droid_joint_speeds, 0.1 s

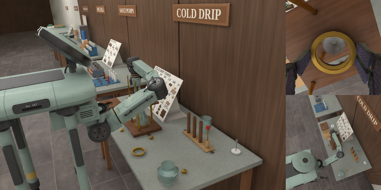R joints 5 111 -79 95 -72 101 118, 590 352 238, 8 -3 -100, -42 -91 0, 79. Torso joints 602. Base. Camera 63 -1038 854, 34 86 -38, 92 -39 -7

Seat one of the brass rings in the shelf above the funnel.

[0.01, -0.04, -0.03, 0.05, -0.03, -0.04, 0.02, 0.41, 0.000, 0.000, 0.000, 0.00]
